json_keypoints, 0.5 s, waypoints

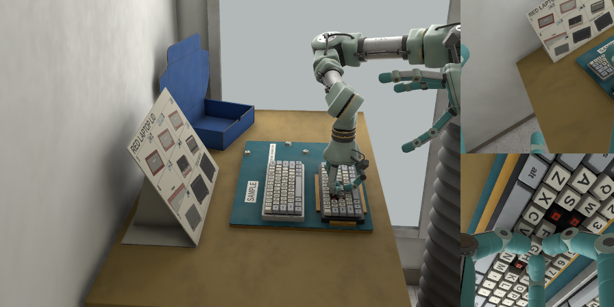R 377 -263 39, 0 0 -100, 87 -50 0, 14, tips 0 -16 133, 13 7 132, -13 7 133. L 483 41 402, 68 -63 -37, -67 -74 5, 142, tips 0 82 147, 71 -41 147, -71 -41 147. Camera 1205 839 802, -38 -82 -43, -90 43 -2
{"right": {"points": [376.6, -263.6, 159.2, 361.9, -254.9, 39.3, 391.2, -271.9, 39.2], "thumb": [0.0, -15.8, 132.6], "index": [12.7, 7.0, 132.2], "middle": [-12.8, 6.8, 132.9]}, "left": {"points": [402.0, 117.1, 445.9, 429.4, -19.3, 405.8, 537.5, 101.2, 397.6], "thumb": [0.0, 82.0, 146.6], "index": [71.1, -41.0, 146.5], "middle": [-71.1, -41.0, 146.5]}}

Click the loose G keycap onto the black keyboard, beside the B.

{"right": {"points": [376.6, -263.6, 159.4, 360.2, -253.9, 39.4, 393.1, -273.0, 39.4], "thumb": [0.0, -17.4, 132.7], "index": [14.2, 7.4, 132.2], "middle": [-14.3, 7.2, 132.9]}, "left": {"points": [401.8, 117.0, 446.0, 429.5, -19.3, 405.8, 537.4, 101.3, 397.7]}}
